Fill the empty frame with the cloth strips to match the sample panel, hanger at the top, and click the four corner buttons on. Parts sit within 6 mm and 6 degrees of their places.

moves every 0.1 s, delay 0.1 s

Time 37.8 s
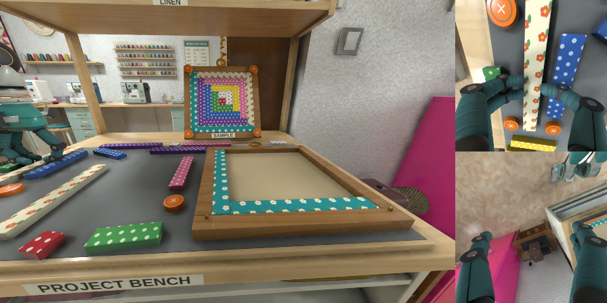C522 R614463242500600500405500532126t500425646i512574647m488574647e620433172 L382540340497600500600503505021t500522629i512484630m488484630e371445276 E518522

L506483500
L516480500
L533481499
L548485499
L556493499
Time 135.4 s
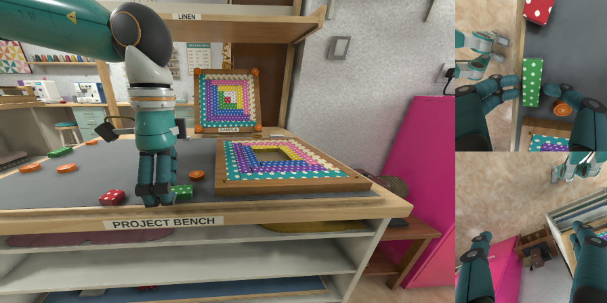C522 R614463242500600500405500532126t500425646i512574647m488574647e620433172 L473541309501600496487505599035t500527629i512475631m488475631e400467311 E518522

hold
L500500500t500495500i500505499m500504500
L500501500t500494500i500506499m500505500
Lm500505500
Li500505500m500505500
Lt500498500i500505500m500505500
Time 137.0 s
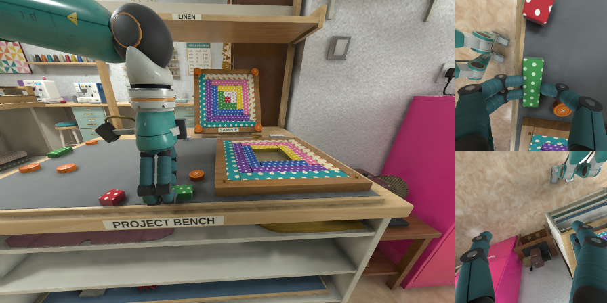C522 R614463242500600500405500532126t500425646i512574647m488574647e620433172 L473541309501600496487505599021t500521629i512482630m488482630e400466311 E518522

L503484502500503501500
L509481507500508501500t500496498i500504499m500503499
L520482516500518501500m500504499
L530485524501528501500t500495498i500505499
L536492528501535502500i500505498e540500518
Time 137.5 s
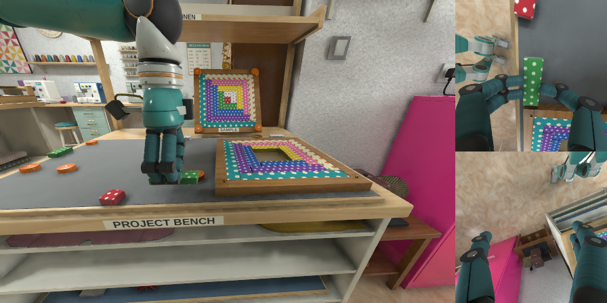C522 R614463242500600500405500532126t500425646i512574647m488574647e620433172 L480532314499600496507504600021t500521629i512482631m488482631e408464315 E518522

L539498530502538502500t500494497m500505498e544501517
L539500531503538502500
L539500531503538501500
L539500531503538501500
L539501531503539500500
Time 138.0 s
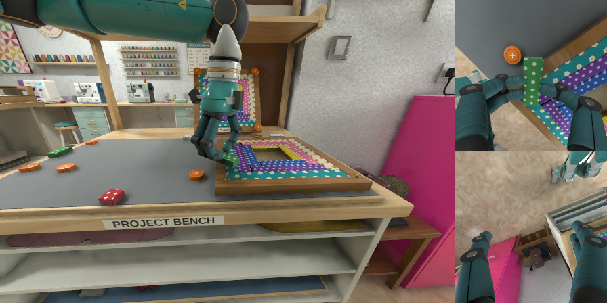C522 R614463242500600500405500532126t500425646i512574647m488574647e620433172 L501531330495600502571502571021t500521630i512483631m488482631e433465322 E518522

L539500531503539500500
L537500530503537499500
L531503525503531499500
L522506519502523499500
L513505511501513499500
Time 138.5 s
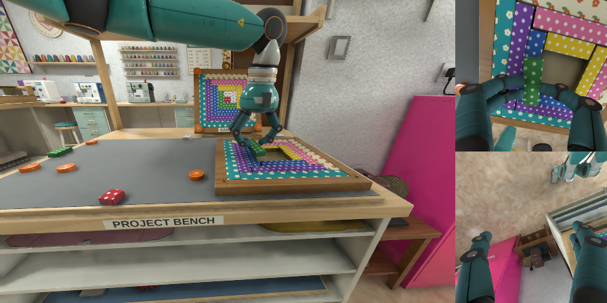C522 R614463242500600500405500532126t500425646i512574647m488574647e620433172 L521532345498600508599501513021t500521630i512483631m488482631e450467322 E518522

L505503505501506499500
L502502502
L500501500501501500500
L500500500
hold
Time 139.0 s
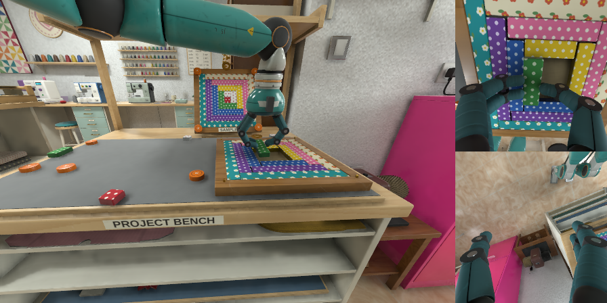C522 R614463242500600500405500532126t500425646i512574647m488574647e620433172 L523533347500600509600500503021t500521630i512483631m488482631e452468322 E518522

hold
hold
L501502501500499500500
L502504501500498499500
L501505501
L500505500
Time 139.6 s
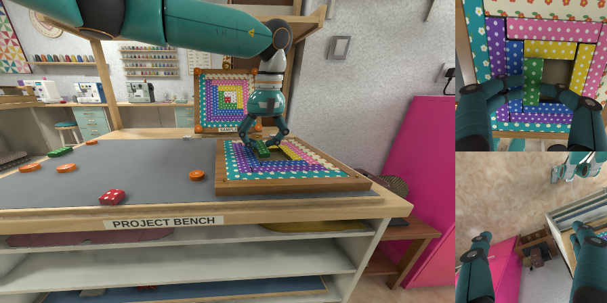C522 R614463242500600500405500532126t500425646i512574647m488574647e620433172 L524534348501600510600499505021t500521630i512483631m488482631e452469322 E518522

L500504496
L500502494499500500500
L500502496494500500500
L500504499490500500500
L499505501493500500500
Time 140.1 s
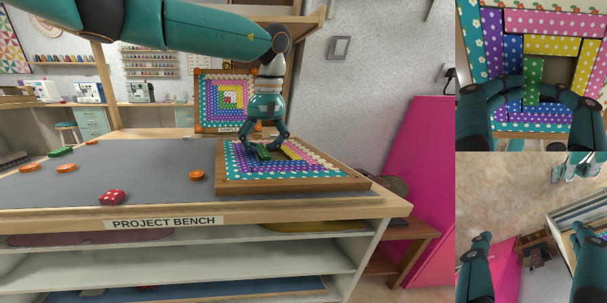C522 R614463242500600500405500532126t500425646i512574647m488574647e620433172 L524536346500600504600499505021t500521630i512483631m488482631e453470322 E518522

L499505502
L498504502
L498503501
L499502501
hold
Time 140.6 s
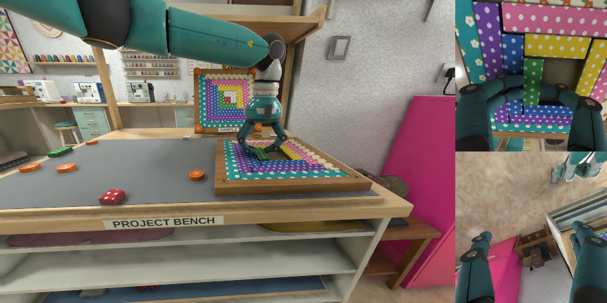C522 R614463242500600500405500532126t500425646i512574647m488574647e620433172 L523538347500600500600500505021t500521630i512483631m488482631e453472321 E518522

hold
hold
L500501500t500497499i500503499m500502499
Lt500500501i500501500m500501500
Lt500502500i500498500m500498500
L500500500t500503500i500497500m500497500
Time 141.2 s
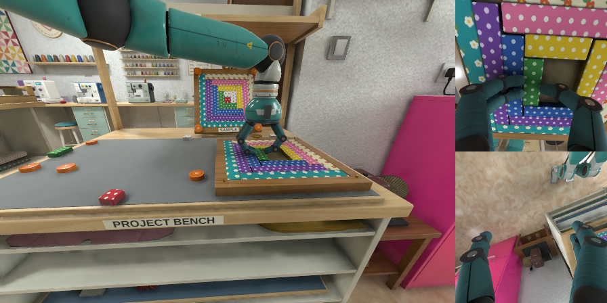C522 R614463242500600500405500532126t500425646i512574647m488574647e620433172 L523538347500600500600500505021t500521630i512483631m488483631e453472321 E518522

L500495500t500505499i500495500m500495500
L499490500t500505500i500493500m500493500
L495489501
L487491501t500501500
L469495502500499500500
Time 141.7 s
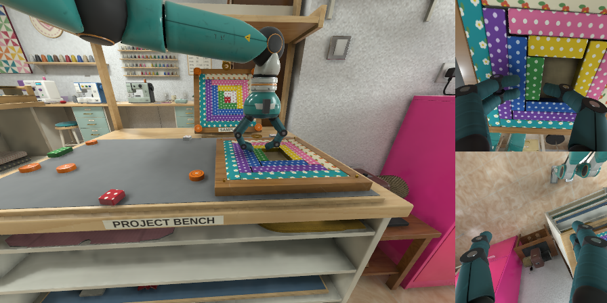C522 R614463242500600500405500532126t500425646i512574647m488574647e620433172 L520534347501600500600499505034t500527630i512475631m488475631e450469322 E518522

L452498504
L442500505
L438500505499499501500
L437501504e448491490
L437500504
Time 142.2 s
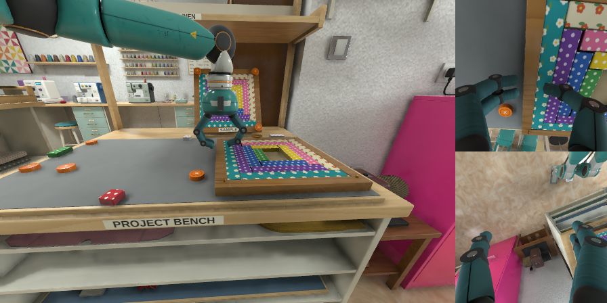C522 R614463242500600501405500532126t500425646i512574647m488574647e620433172 L489534350500600500600500507034t500526630i512475631m488475631e422466320 E518522

L437500505500499501500
L437500505
L438500505
L436500505499499501500
L437500505
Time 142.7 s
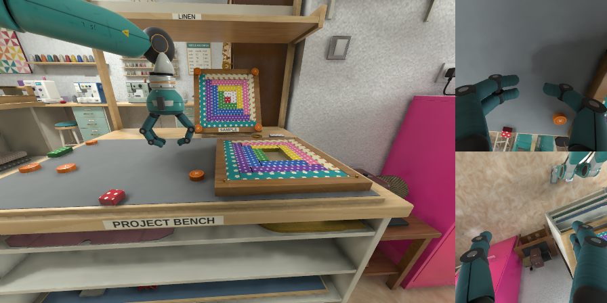C522 R614463242500600501405500532126t500425646i512574647m488574647e620433172 L454534353499600500600501509034t500526630i512475631m488475631e397462309 E518522

L437500505500499501500
L436500505
L436500505500499501500e478487478
L436500504
L437500505500499501500
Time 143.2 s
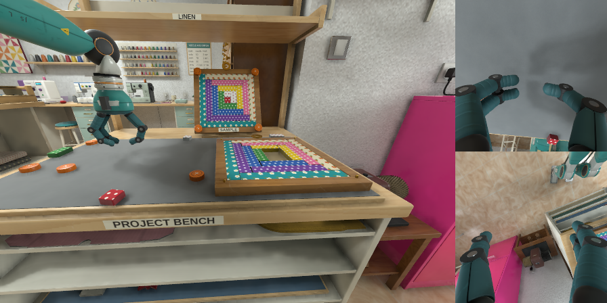C522 R614463242500600501405500532126t500425646i512574647m488574647e620433172 L419534356498600500599502510034t500526630i512475631m488475631e382456296 E518522

L437500505
L436500505
L437502504500499501500
L440504504
L450506504
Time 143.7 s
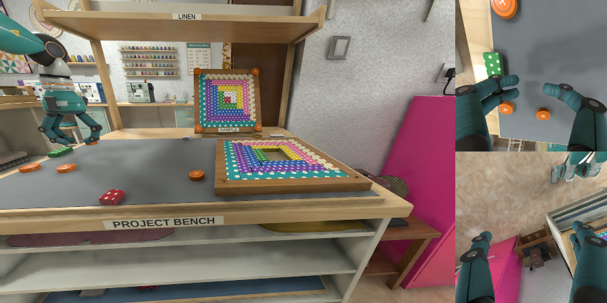C522 R614463242500600501405500532126t500425646i512574647m488574647e620433172 L382535360497600500599503512034t500526630i512475631m488475631e377454289 E518522

L463507503500500501500
L479506502
L490504501
hold
hold
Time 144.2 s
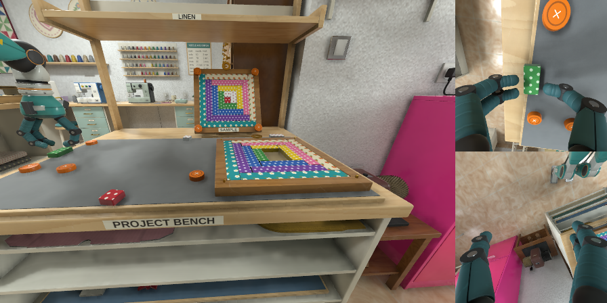C522 R614463242500600500405500532126t500425646i512574647m488574647e620433172 L374537361497600500599503512034t500526630i512475631m488475631e377456290 E518522

hold
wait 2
L500505500500499501500
L500510500500498501500
L501509500
L500506500
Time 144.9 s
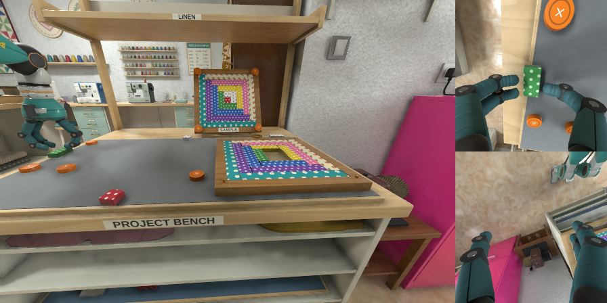C522 R614463242500600500405500532126t500425646i512574647m488574647e620433172 L374540361496600499599504513034t500526630i512475631m488475631e377458290 E518522

hold
hold
hold
L500500500t500493500i500505500m500505500
L500501500
Li500505500m500505500
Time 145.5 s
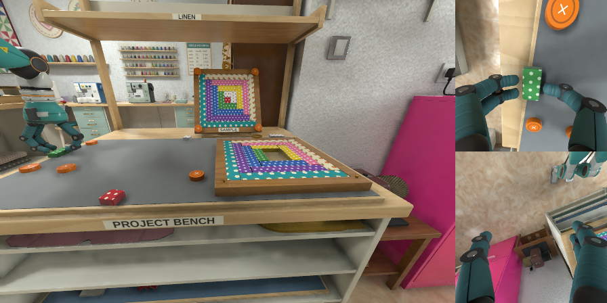C522 R614463242500600500405500532126t500425646i512574647m488574647e620433172 L374541361496600500599504513030t500523630i512477631m488477631e377458290 E518522

Li500505500m500505500
Lt500503500i500501500m500501500
Lt500501499i500502499m500502499
Lt500498498i500503498m500502498
Lt500496498m500503498
Lt500498499i500501499m500502499
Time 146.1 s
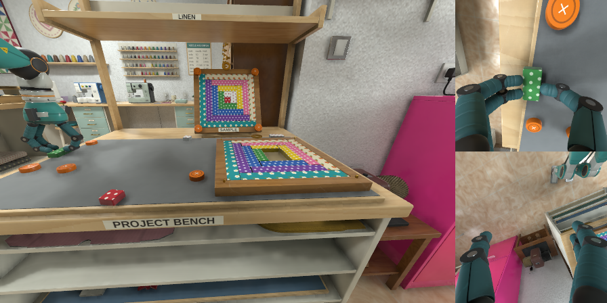C522 R614463242500600500405500532126t500425646i512574647m488574647e620433172 L374541361496600500599504513023t500521629i512481630m488481630e377458291 E518522

Lt500498499i500502500m500502500
hold
hold
L500495500m500503500
L501489500t500497499
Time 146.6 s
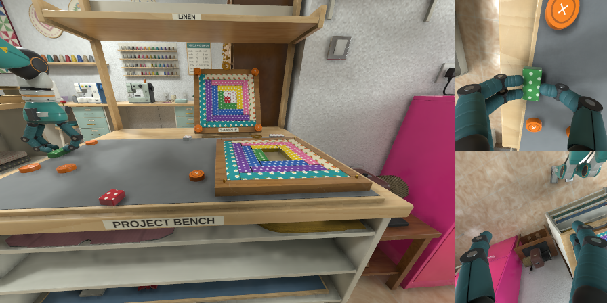C522 R614463242500600500405500532126t500425646i512574647m488574647e620433172 L374541361496600499599504513022t500520628i512482630m488482630e377458290 E518522

L505483500501499500500i500503499m500503499
L513481499500496500500t500496499i500504499m500504499
L530482497500492499500m500504498
L547486495500488499500t500495498i500505498m500505498
L557493494500485500500t500494498e505492504
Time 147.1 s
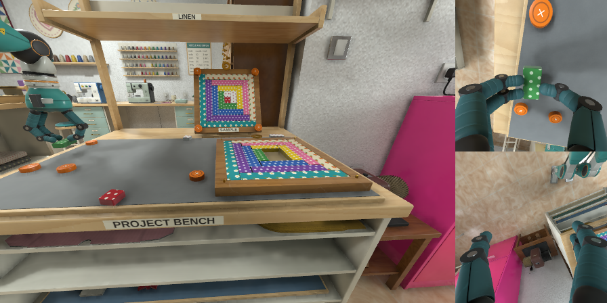C522 R614463242500600500405500532126t500425646i512574647m488574647e620433172 L386532359496600500597504525021t500520629i512482631m488482631e376453288 E518522

L561498494500484500500e507496508
L562499494500484499500e509503513
L563501493500483499500
L563500493500483499500
L562500493500483499500
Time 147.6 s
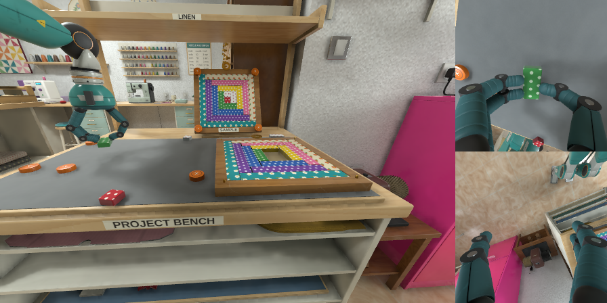C522 R614463242500600500405500532126t500425646i512574647m488574647e620433172 L420531355497600499585503553021t500520630i512482631m488482631e382454295 E518522

L563500493500483499500
L563500493500483499500
L563500493500483499500
L562500493500483499500e533507526
L563500493500483499500
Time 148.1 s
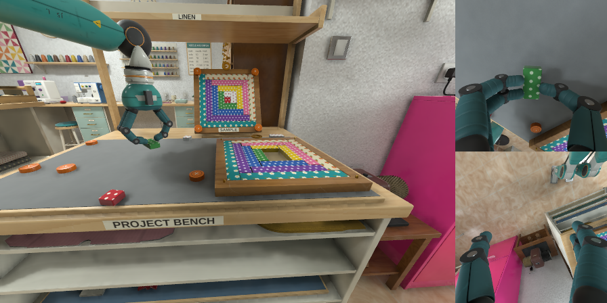C522 R614463242500600500405500532126t500425646i512574647m488574647e620433172 L455531350499600498564502577021t500520630i512482631m488482631e396460308 E518522

L562500493501483499500
L562500493501484500500
L563500493501484500500
L562500493500483499500
L562500493500483499500
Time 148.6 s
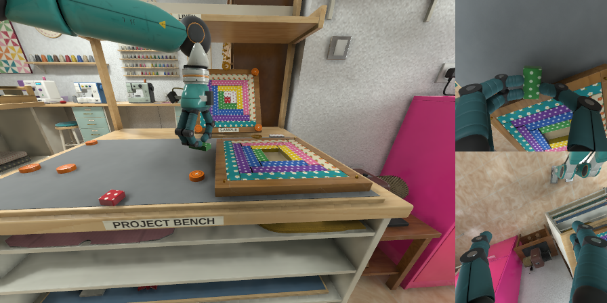C522 R614463242500600500405500532126t500425646i512574647m488574647e620433172 L489531346500600498537502593021t500520630i512482631m488482631e420465320 E518522

L561500494501484499500
L562500493501483500500e556502507
L562500493501483500500e558500502
L561501493501484499500t500494496i500504499
L550504494501487499500
